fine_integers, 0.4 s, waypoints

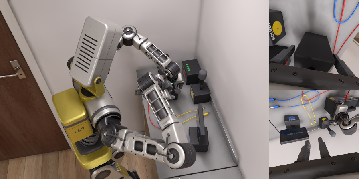R 340 -156 1206, 56 12 -82, 16 96 24, 24. L 466 57 955, 9 25 -96, -93 36 0, 109. Base. Camera -77 -821 2186, 23 60 -77, 89 -44 -8
34003,-15612,120557,2968,25358,2544,2442,46630,5687,95480,-16437,24065,2256,10895,0,0,0

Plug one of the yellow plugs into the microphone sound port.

33984,-15616,120563,2954,25368,2528,2442,46136,4273,99952,-15778,24481,1965,10895,5,5,0
